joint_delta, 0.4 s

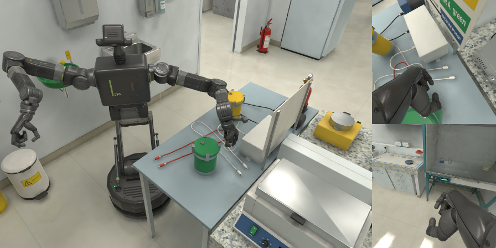R joints 2 114 7 122 -110 58 -66, 466 -398 301, 43 30 -85, 57 -82 0, 14, tips 17 26 106, 17 68 108, 6 43 74, -10 40 66, -21 39 59. L joints 63 68 -47 86 63 -106 146, 481 520 158, 46 -20 -86, 57 -68 46, 11, tips 17 -28 107, 17 -66 107, 6 -43 74, -10 -40 66, -21 -39 59. Torso joints 278. Base. Camera 1398 143 1126, -76 12 -64, 16 99 0

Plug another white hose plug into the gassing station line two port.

R501500500500500500500501t500500500i500500500m500500500r500500500l500500500 L558378418268373533264501t500500499i500501499m500500500r500500500l500500500 B500500500
